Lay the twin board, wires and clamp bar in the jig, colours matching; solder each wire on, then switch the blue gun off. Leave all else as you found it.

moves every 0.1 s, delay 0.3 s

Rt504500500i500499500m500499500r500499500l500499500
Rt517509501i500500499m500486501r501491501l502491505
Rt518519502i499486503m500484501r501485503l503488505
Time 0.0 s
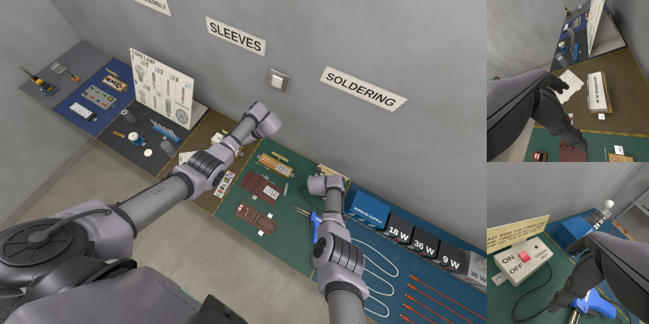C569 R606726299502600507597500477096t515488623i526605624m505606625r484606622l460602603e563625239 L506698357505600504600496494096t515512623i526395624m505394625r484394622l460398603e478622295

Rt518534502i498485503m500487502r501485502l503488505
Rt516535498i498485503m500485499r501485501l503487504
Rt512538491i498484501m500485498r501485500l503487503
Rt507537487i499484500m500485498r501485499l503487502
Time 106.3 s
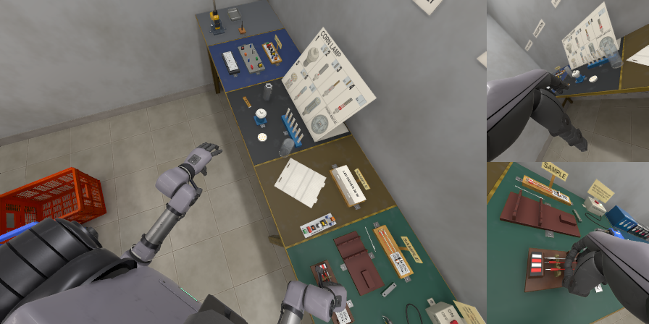C568 R584714205498600506598503479000t516542608i521551609m505544565r488541558l473539553e510641148 L469681322518594529451534420096t515512623i526395624m505394625r484394622l460398603e414644215

hold
Rt500502499i500498499
Rt501500500i500499500
Rt500499500i500501500
hold
Rt500498500i500502500
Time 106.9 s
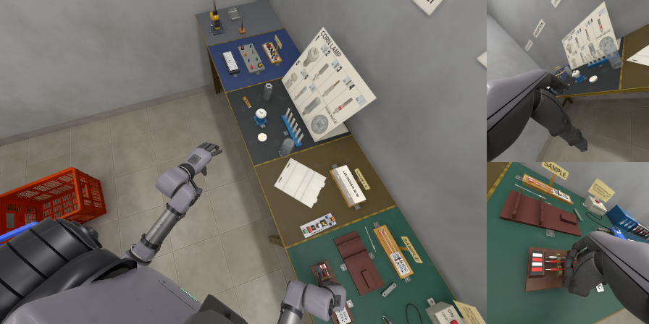C568 R584715205498600506598503479000t516542608i521551609m505544565r488541558l473539553e510641148 L469681322518594529451534420096t515512623i526395624m505394625r484394622l460398603e414644215

Rt500497500i500503500m500500502r500500501l500500501
Rt500494500i501506500m500500505r500499504l500499504
Rt500494500i501507500m500500506r500499506l500499505
Rt500495500m500500506r500499506l500499505
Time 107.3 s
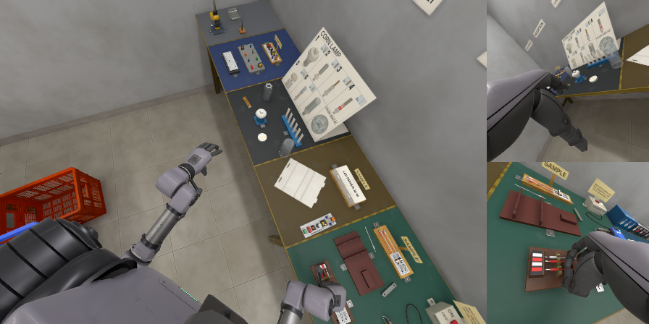C568 R584715205498600506598503479000t516541608i521552609m505544565r488541558l473539553e510641148 L469681322518594529451534420096t515512623i526395624m505394625r484394622l460398603e414644215

Rm500500505r500500504
Rl500500502
Rr500500501
Rr500500501
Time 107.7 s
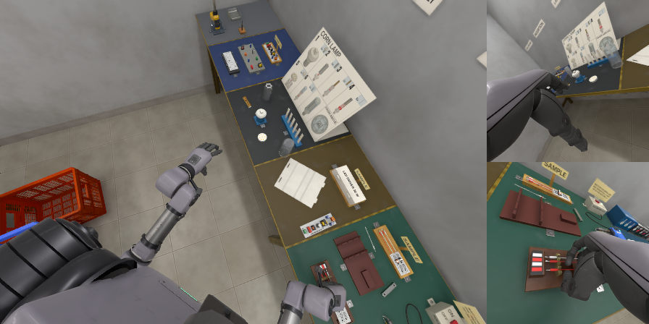C568 R584715205498600506598503479002t516534608i522559609m505543571r489540563l473538557e510641148 L469681322518594529451534420096t515512623i526395624m505394625r484394622l460398603e414644215

hold
R500497500
R500491500
R500484498
R500478496
R499476496
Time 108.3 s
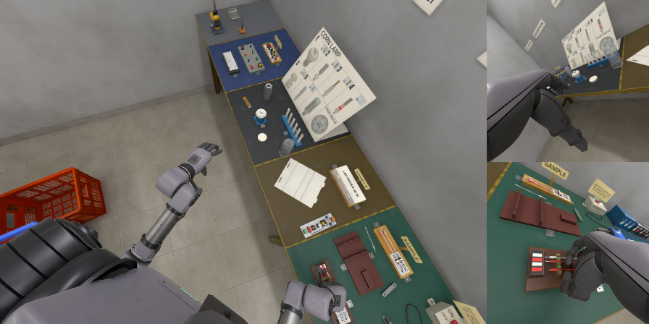C568 R584715205498600506598503479004t516533608i522560609m505543574r489540566l473538559e510641148 L469681322518594529451534420096t515512623i526395624m505394625r484394622l460398603e414644215

R499479496
R499486497
R500494498
hold
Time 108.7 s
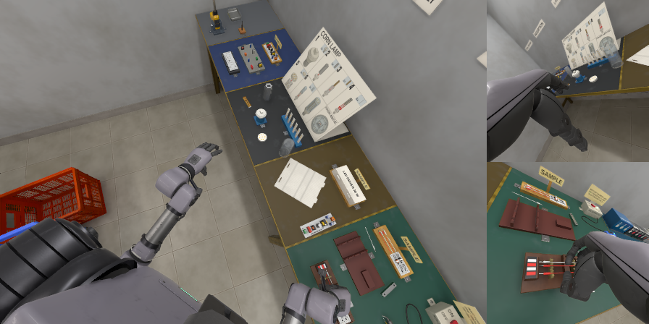C568 R584707204498600506598503479004t516533608i522560609m505543574r489540566l473538559e509639146 L469681322518594529451534420096t515512623i526395624m505394625r484394622l460398603e414644215

R500500500
hold
R503499502
R508498506500501499500t501504499i500497499r500500499
R517497511500502496500t500501500i500499500r500500501
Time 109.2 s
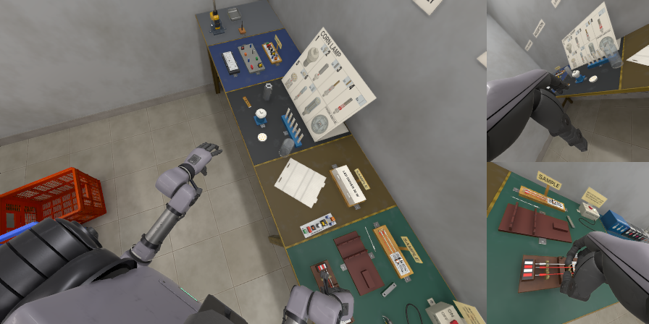C568 R584703203498600506598503479004t516533608i522560609m505543574r489540566l473538559e508638144 L469681322518594529451534420096t515512623i526395624m505394625r484394622l460398603e414644215

R525496517501503492500t500502499i500498499r500499500
R532496521503504486500t500506498i499494497m500500498r500500498l500500498
R537498525505505480500t500499500i500500501m500500501r500500499l500500501
R539500527506507477500t501503499i500497499m500500499r500501499l500500499
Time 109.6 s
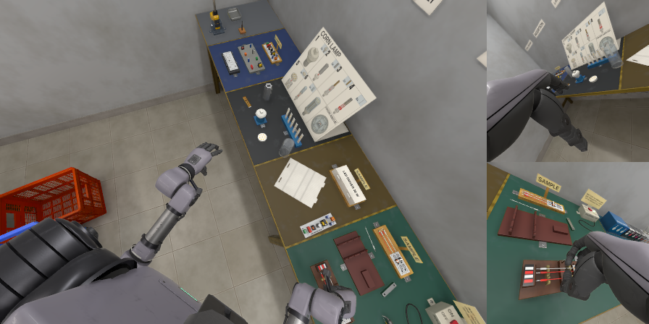C568 R587702205500600506597501477001t516535608i522558609m505543574r489540566l473538559e510640146 L469681322518594529451534420096t515512623i526395624m505394625r484394622l460398603e414644215

R542501529507508477500t499497502i500503502m500500501r500500502l500500501
R545501530503508484500t499499502
R548500532498508494500r500500501
R551501534493509505500
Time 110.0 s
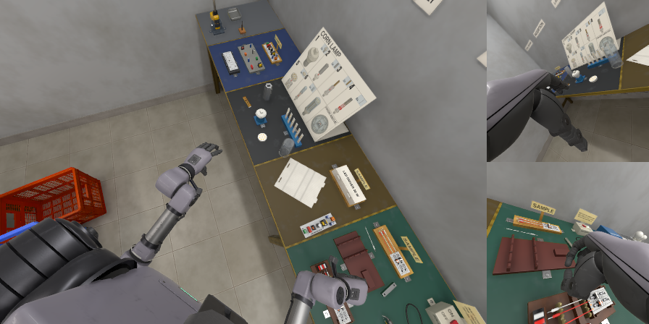C568 R603701215526596511593479469000t516537607i522556609m505543574r489540565l473538559e518646154 L469681322518594529451534420096t515512623i526395624m505394625r484394622l460398603e414644215

R550505534489509513500
R545510530488508514500
R538514525491507510500
R526516517494504506500
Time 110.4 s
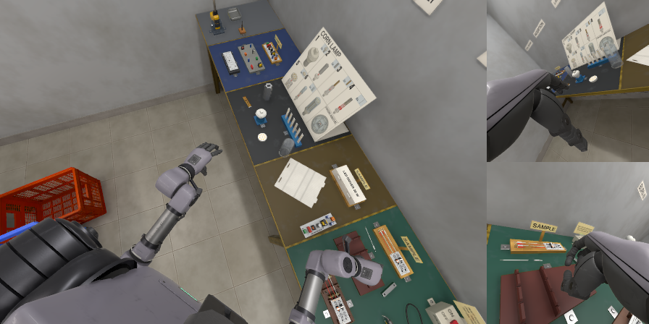C568 R623702228537593506585468459000t515536609i522558609m505543574r489540566l473538559e534651172 L469681322518594529451534420096t515512623i526395624m505394625r484394622l460398603e414644215

R518516512497502503500
R510511507499501501500
hold
R500501500
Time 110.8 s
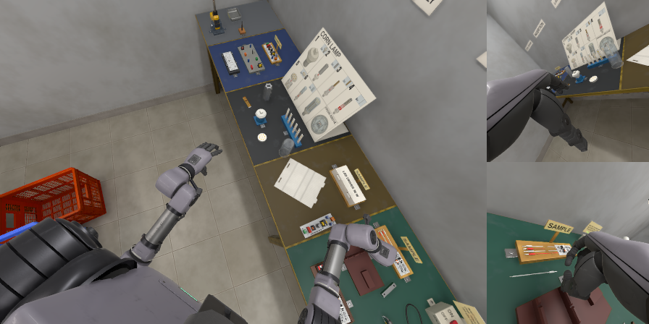C568 R638707238523597490586475455000t515536609i522558609m505543574r489540566l473538559e553649194 L469681322518594529451534420096t515512623i526395624m505394625r484394622l460398603e414644215

hold
hold
R500500500
hold
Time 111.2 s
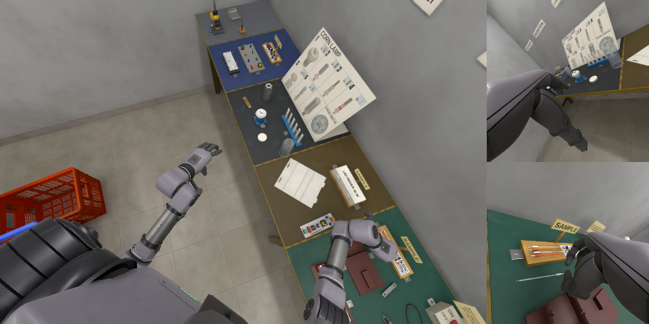C568 R641710240522597489585476454000t515536609i522558609m505543574r489540566l473538559e556648199 L469681322518594529451534420096t515512623i526395624m505394625r484394622l460398603e414644215

hold
R501503502501501502500
R502506504502501505500
R504509506505502509500
R504512507506502511500
R504514506505502510500
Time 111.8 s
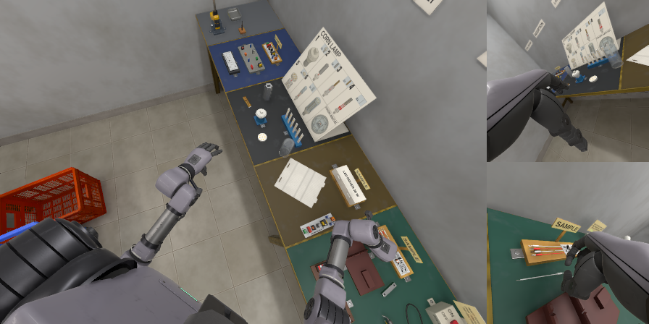C568 R641711240520597490585478453000t515536609i522558609m505543574r489540566l473538559e556648199 L469681322518594529451534420096t515512623i526395624m505394625r484394622l460398603e414644215

R503513505504502508500
R502511503503501505500
R501509502502500503500
R500509501
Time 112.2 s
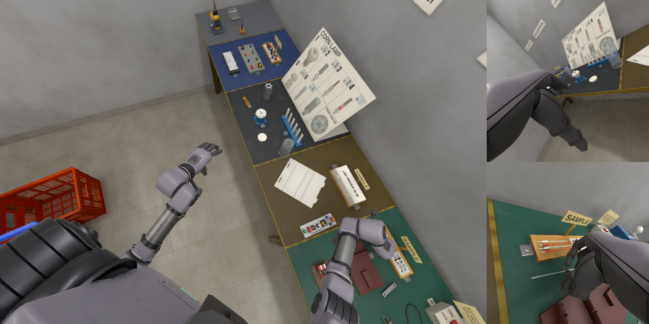C568 R642716243506600496586493450000t515536609i522558609m505543574r489540566l473538559e560646203 L469681322518594529451534420096t515512623i526395624m505394625r484394622l460398603e414644215

R500508501
R499506500
R500502500
hold
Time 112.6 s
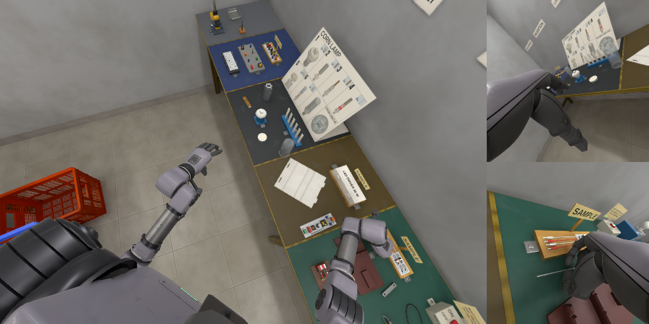C568 R643720244502600499586497449000t515536609i522558609m505543574r489540566l473538559e563644205 L469681322518594529451534420096t515512623i526395624m505394625r484394622l460398603e414644215

Rt501499500
Rt501501500i500499500
Rt500505500i499496500
Rt500504500i500496500
Rt500504500i500495500
Rt500503500i499495500
hold
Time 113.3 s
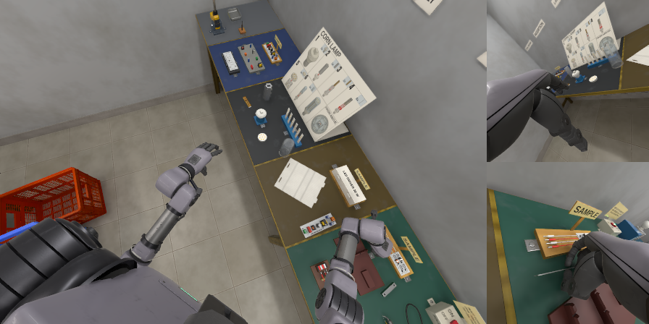C568 R642721244503600499586497449000t515537608i522556609m505543574r489540566l473538559e563644206 L469681322518594529451534420096t515512623i526395624m505394625r484394622l460398603e414644215

Rt500501500i500499500
Rt501501499i500498498m500500499r500500499l500500499
Rt501503498i500496497m500500497r500500497l500500497
R499500500
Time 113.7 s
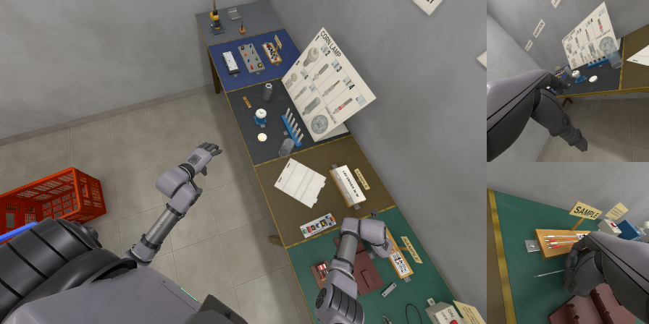C568 R643721244503600499586497449000t515541608i521551610m505543574r489540566l473538559e563644206 L469681322518594529451534420096t515512623i526395624m505394625r484394622l460398603e414644215

R499498500m500500497r500500497
R500495500m500500497r500500497l500500498
R501493500m500500497l500500498
R501489500m500500497r500500497l500500498
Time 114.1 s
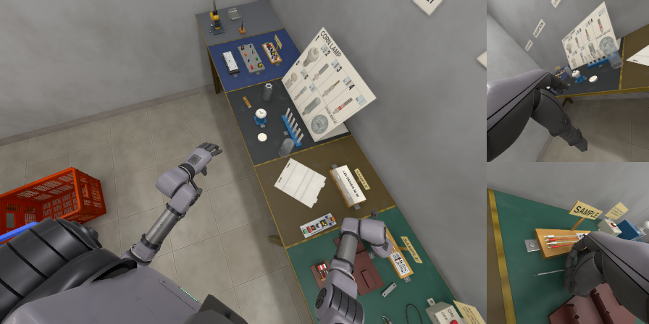C568 R642721244502600499586497449000t515541608i521551609m505543572r489540564l473538557e563644206 L469681322518594529451534420096t515512623i526395624m505394625r484394622l460398603e414644215

R500487500m500500497l500501498
R500485500
R500486500m500501498r500501498l500501498
R500491500
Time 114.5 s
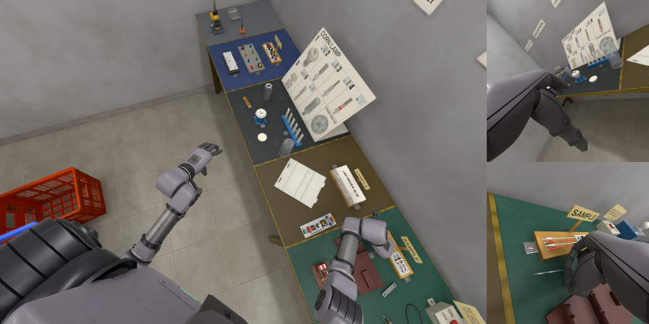C568 R643718244503600499586497449000t515541608i521550609m505543568r489540560l473538555e563645204 L469681322518594529451534420096t515512623i526395624m505394625r484394622l460398603e414644215

hold
hold
hold
R497496498500497500500
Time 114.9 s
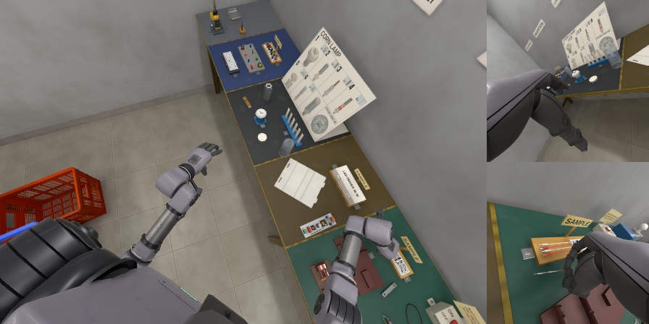C568 R642713244503600499586497449000t515541608i521550609m505544565r488541558l473539553e562645202 L469681322518594529451534420096t515512623i526395624m505394625r484394622l460398603e414644215

R494491496500493500500
R489487492500486499500
R485484490500480497500
R482484488501475495500
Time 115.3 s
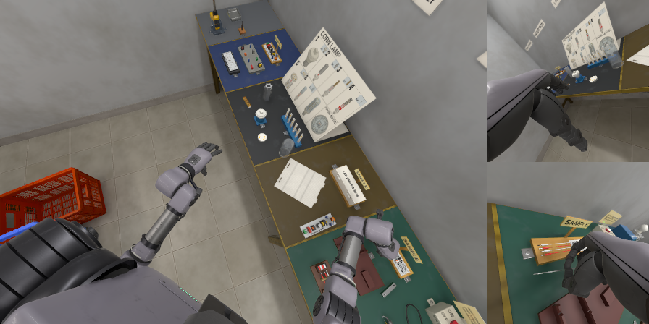C568 R642712244503600499588497452000t515541608i521550609m505545565r488541558l473539552e561646201 L469681322518594529451534420096t515512623i526395624m505394625r484394622l460398603e414644215

R480485487501471494500
R481489487501471492500
R481492488500471491500
R482495488500471491500
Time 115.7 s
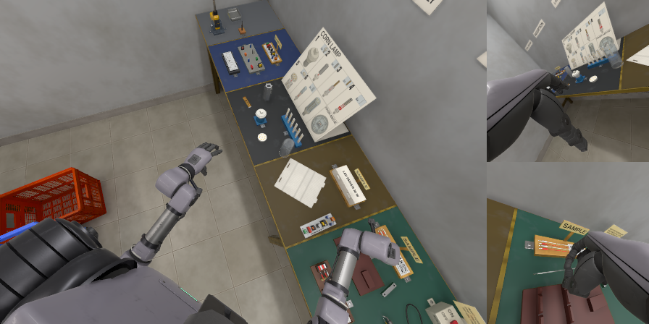C568 R636705240508600501598493480000t515541608i521550609m505545565r488541558l473539552e554650186 L469681322518594529451534420096t515512623i526395624m505394625r484394622l460398603e414644215

R482496488499470491500
R483497488498470491500
R483499488497470491500
R484500489496471491500
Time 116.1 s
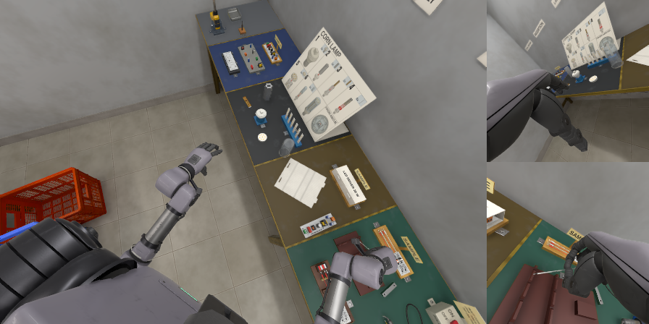C568 R628702235519598506596481521000t515541608i521550609m505545565r488541558l473539552e546650166 L469681322518594529451534420096t515512623i526395624m505394625r484394622l460398603e414644215

R484501489495471491500
R484501489494471492500
R485501490493471494500
R486500490492472495500
